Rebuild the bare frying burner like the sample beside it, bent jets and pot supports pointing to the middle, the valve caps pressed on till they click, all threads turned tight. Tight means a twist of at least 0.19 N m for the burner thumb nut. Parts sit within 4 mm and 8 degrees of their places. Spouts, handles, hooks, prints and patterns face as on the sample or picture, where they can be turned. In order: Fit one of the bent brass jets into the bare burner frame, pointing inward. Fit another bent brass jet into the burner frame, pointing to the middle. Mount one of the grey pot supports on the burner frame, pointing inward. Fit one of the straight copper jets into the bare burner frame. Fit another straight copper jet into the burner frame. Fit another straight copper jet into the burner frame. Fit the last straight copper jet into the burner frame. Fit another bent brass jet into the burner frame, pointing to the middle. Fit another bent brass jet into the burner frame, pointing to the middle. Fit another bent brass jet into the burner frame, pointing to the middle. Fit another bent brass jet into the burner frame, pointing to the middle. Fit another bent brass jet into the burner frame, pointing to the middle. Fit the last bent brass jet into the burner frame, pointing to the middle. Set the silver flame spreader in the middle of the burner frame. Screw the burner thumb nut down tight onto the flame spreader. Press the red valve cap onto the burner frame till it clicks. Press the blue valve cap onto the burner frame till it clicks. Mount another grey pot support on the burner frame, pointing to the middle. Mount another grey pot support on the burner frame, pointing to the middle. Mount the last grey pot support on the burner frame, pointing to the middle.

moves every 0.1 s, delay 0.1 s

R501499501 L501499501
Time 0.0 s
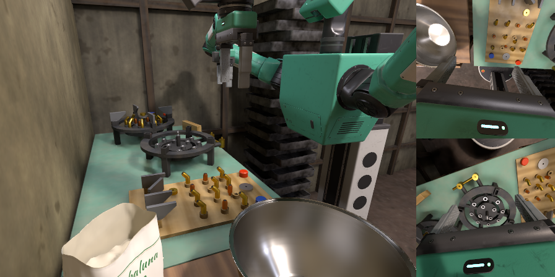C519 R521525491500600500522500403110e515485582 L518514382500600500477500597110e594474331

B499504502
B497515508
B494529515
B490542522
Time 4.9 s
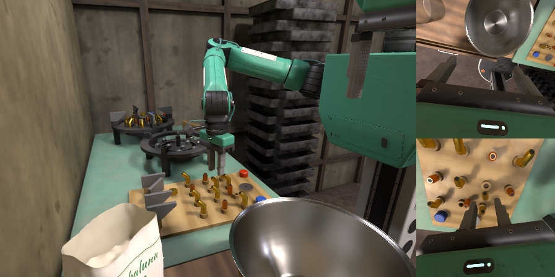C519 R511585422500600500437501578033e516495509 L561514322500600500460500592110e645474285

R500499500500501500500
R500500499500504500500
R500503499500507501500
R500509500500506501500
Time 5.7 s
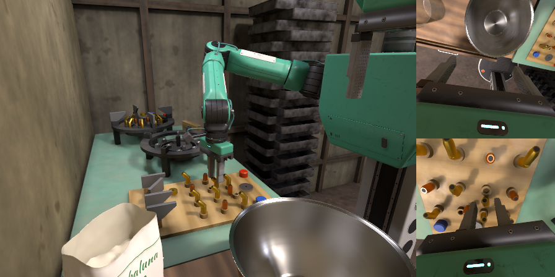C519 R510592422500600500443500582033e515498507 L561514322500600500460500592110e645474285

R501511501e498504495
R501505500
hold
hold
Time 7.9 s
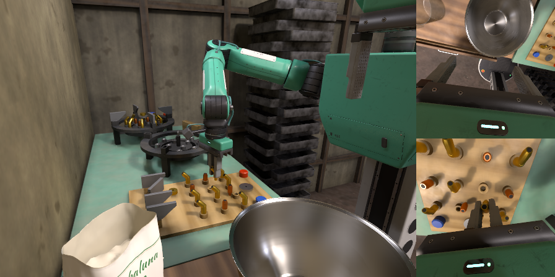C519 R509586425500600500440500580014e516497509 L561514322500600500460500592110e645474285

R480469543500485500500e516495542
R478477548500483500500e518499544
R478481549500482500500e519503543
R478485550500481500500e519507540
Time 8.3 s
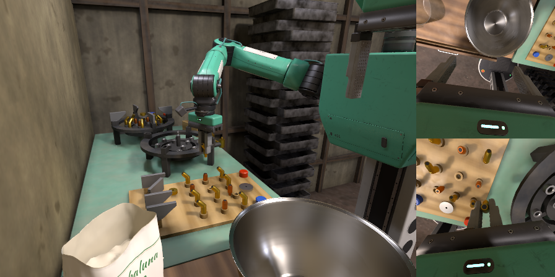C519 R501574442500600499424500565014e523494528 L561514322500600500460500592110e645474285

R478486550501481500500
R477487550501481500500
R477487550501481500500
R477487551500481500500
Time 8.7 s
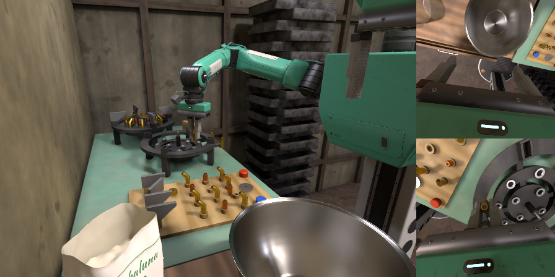C519 R491569464500600499409500541014e532498544 L561514322500600500460500592110e645474285

R478488550500481500500e518510524
R477489550500481500500e517506520
R477491550501481501500
R477495551501481501500
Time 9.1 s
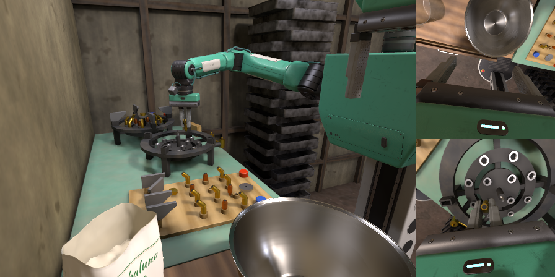C519 R481564485500600499401501515014e540502556 L561514322500600500460500592110e645474285

R478503549500481500500
R481516542500484500500
R486526532501487500500
R493526517
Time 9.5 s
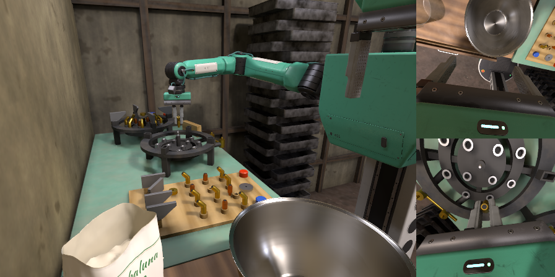C519 R472568504500600498400500490014e546507562 L561514322500600500460500592110e645474285

R498520505500497501500
R501510500
R502503500
hold
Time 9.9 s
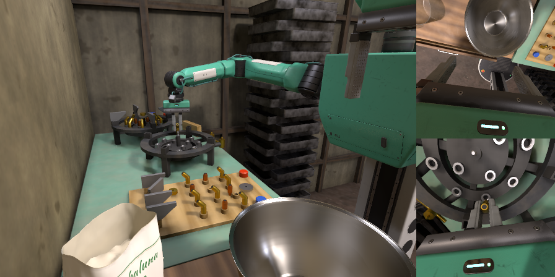C519 R471576507500600499401500485014e546510563 L561514322500600500460500592110e645474285

hold
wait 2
R502498498
hold
hold
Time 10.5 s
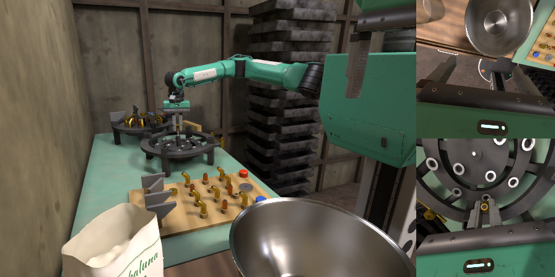C519 R471576507500600499401500485014e546510563 L561514322500600500460500592110e645474285

R501498499
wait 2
R501501500501500500500
R500504500
hold
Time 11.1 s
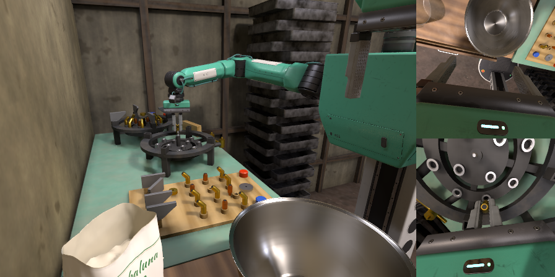C519 R471576507500600499401500485014e546510563 L561514322500600500460500592110e645474285

hold
hold
R501501499
R501503499
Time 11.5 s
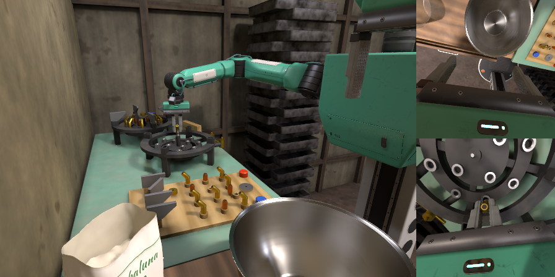C519 R471577507500600500401500485014e545510562 L561514322500600500460500592110e645474285

hold
hold
hold
R502501500
R502503500
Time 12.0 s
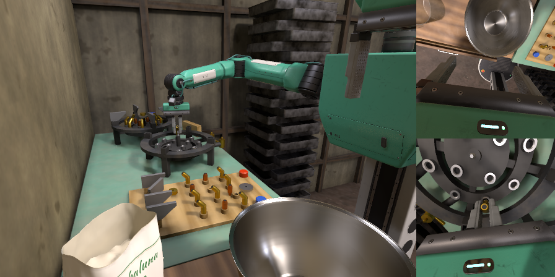C519 R471578506500600500401500485014e545511562 L561514322500600500460500592110e645474285

hold
hold
hold
R501500500
R501502500
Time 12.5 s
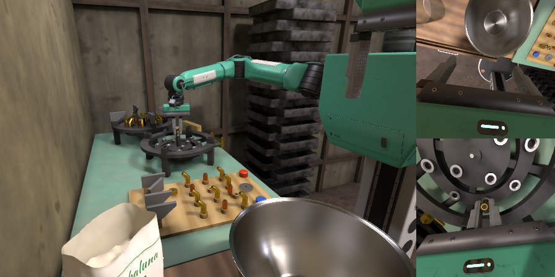C519 R471579506500600500401500485014e545511562 L561514322500600500460500592110e645474285

R501502500
hold
hold
hold
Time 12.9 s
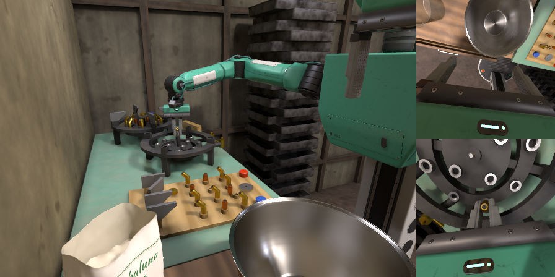C519 R471580507500600500401500485014e545511562 L561514322500600500460500592110e645474285

R501500500
R501501500
hold
R501499499
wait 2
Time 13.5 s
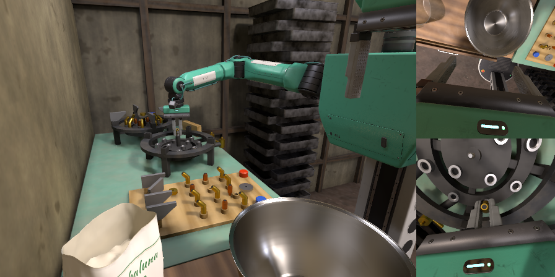C519 R471581506500600500401500485014e545511562 L561514322500600500460500592110e645474285

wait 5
R501499500500500500513
hold
hold
hold
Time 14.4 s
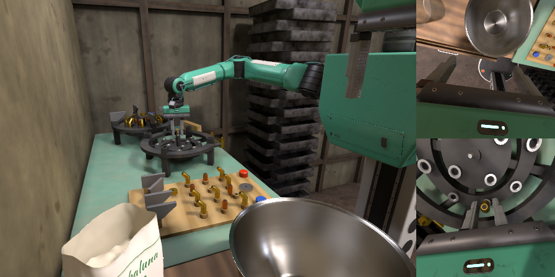C519 R471581506500600500401500485027e545511562 L561514322500600500460500592110e645474285

R502493500
R502483499500501500500
R502470493500504500500
R504459483500508500500
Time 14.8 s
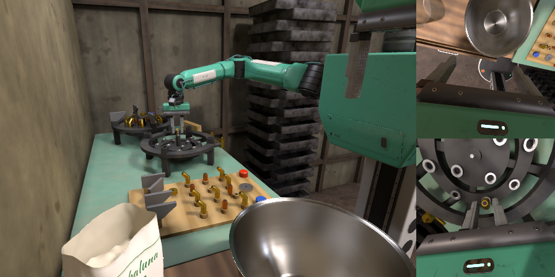C519 R471577506500600500401500487027e545511562 L561514322500600500460500592110e645474285

R506459473500513501500e491484489
R508469466500517500500e489482486
R509482463500519500506
R509491462500520500500
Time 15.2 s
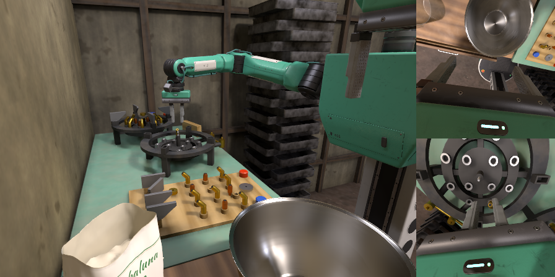C519 R473562495500600499400500507029e543505559 L561514322500600500460500592110e645474285

R509497461500520500500
R509501461500520500500
R510504461500520500500
R510506462500520500500e484490477
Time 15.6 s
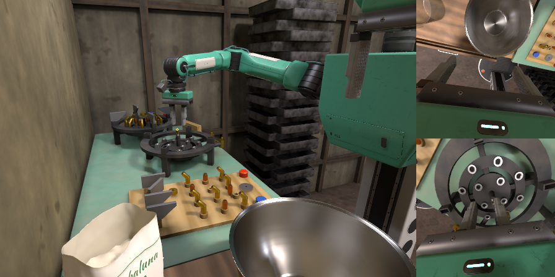C519 R476562478500600500406500535033e536501551 L561514322500600500460500592110e645474285

R509507462500520501500e484489475
R509507462500520501500e484490473
R510508462499520500500
R510508461499520500500
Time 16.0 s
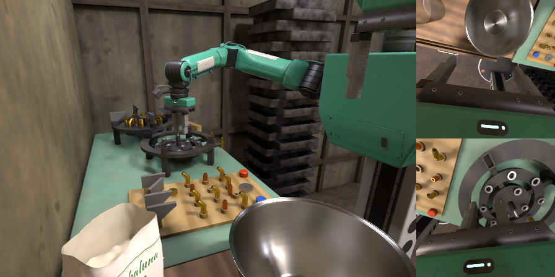C519 R480565462500600500421500561033e530497542 L561514322500600500460500592110e645474285

R509509462500520500500
R509510462500520500500
R509511462500520500500
R509513462499519501500e486497466
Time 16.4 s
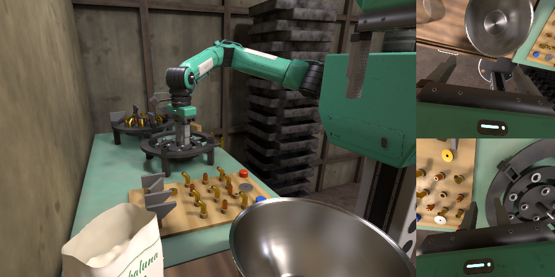C519 R483570446501600500442500581033e523495530 L561514322500600500460500592110e645474285

R509518463499519501500e487498465
R509524466500518500500
R507526474500514500500
R503523487499507500500
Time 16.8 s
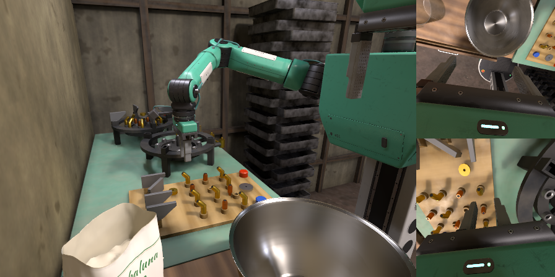C519 R487579431500600501465500594033e518495516 L561514322500600500460500592110e645474285

R502516498
hold
R501500501500500501500
hold
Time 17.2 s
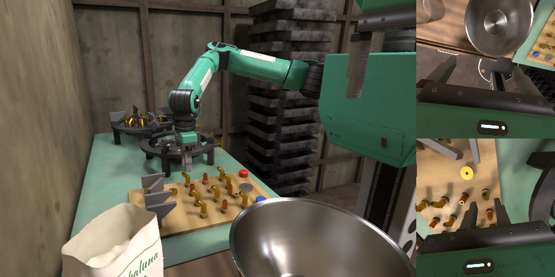C519 R487584429501600500469500595033e516498512 L561514322500600500460500592110e645474285

hold
R500508501
R500517501
R500523501
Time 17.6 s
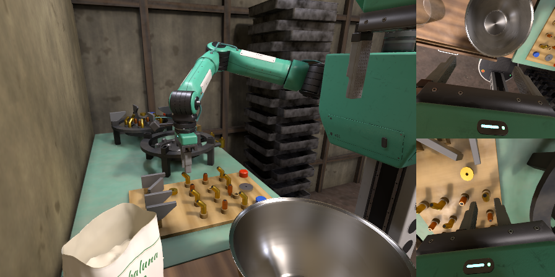C519 R487587429500600500469500595033e516499512 L561514322500600500460500592110e645474285

R501522501
R501517501
R501511501
R501505501
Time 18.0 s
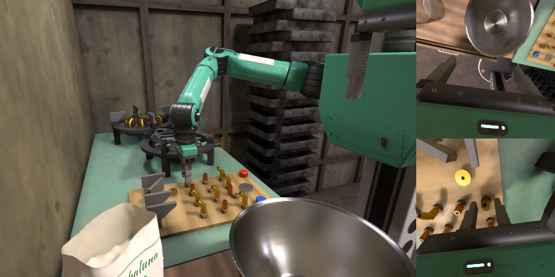C519 R487595429500600500469500595033e514503510 L561514322500600500460500592110e645474285

hold
hold
R500499500500499500467
hold
